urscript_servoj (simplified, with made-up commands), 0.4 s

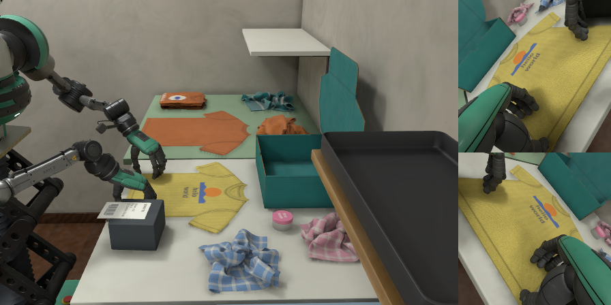R joints 22 49 -43 121 30 -62 29, 427 -124 818, 0 1 -100, 90 43 0, 45, tips 15 17 124, 21 77 125, 4 76 125, -12 77 122, -28 80 109. L joints 24 42 -46 120 24 -66 32, 429 90 818, 0 0 -100, -91 42 -1, 45, tips 14 -17 124, 21 -77 125, 4 -77 125, -12 -77 122, -28 -80 110. Torso joints 276. Base. Camera 666 -1144 1418, 2 92 -40, 100 -2 0
right: servoj([0.3836, 0.8470, -0.7474, 2.1194, 0.5192, -1.0839, 0.5097])
right: rq_move(136)
right: set_thumb([0.015, 0.017, 0.124])
right: set_index([0.021, 0.077, 0.125])
right: set_middle([0.004, 0.076, 0.125])
right: set_ring([-0.012, 0.077, 0.122])
right: set_little([-0.028, 0.080, 0.109])
left: servoj([0.4240, 0.7377, -0.8086, 2.0981, 0.4227, -1.1538, 0.5544])
left: rq_move(135)
left: set_thumb([0.014, -0.017, 0.124])
left: set_index([0.021, -0.077, 0.125])
left: set_middle([0.004, -0.077, 0.125])
left: set_ring([-0.012, -0.077, 0.122])
left: set_little([-0.028, -0.080, 0.110])
set_torso([0.276])
set_base([0.000, 0.000, 0.0000])

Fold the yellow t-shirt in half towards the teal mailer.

right: servoj([0.3796, 0.8444, -0.7501, 2.1123, 0.5137, -1.0760, 0.5084])
right: rq_move(134)
right: set_thumb([0.015, 0.016, 0.124])
right: set_middle([0.004, 0.077, 0.125])
left: servoj([0.4212, 0.7358, -0.8108, 2.0921, 0.4186, -1.1478, 0.5538])
left: rq_move(133)
left: set_thumb([0.015, -0.016, 0.124])
left: set_little([-0.028, -0.079, 0.110])
set_base([0.000, 0.000, 0.0002])
